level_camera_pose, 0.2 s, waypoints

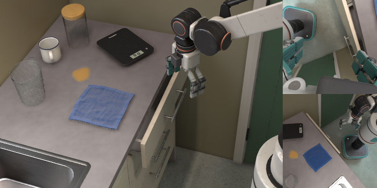R 89 1083 1169, -1 100 2, -53 -2 85, 120. Camera 2198, -4 69 72, 100 5 0
R522771542499600502447498585120

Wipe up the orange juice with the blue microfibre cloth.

R510774548498600504449496586117
